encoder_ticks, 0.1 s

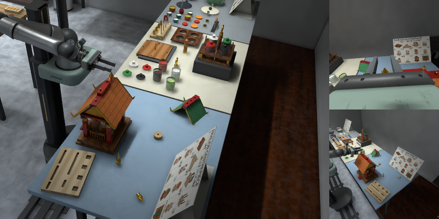R joints 131 62 102 137 -27 -8 -35, 430 -266 1225, 99 3 -11, 3 -100 0, 37. Torso joints 577. Base. Camera 993 -1465 2149, -17 73 -66, 95 31 10
3535,2756,3205,3606,1744,1959,1652,37,577,0,0,2048

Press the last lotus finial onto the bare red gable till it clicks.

3534,2757,3204,3605,1743,1960,1652,37,577,0,-12,2048
